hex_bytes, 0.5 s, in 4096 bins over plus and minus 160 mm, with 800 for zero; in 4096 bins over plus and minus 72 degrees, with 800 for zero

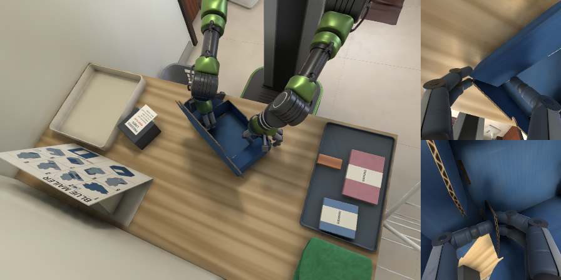R -174 849 435, -2 94 -33, 44 -28 -85, 0, tips 0 -4 124, 12 8 132, -12 9 131. L 27 831 345, 0 100 0, -100 0 9, 65, tips 0 43 145, 12 -40 148, -12 -39 147. Base. Camera 884, -17 90 39, 98 19 0

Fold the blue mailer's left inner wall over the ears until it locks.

800800800800800800FFF8008008008008008008008008007E48468078027FE7909E38007E07FF8008D87F2800800800800800800
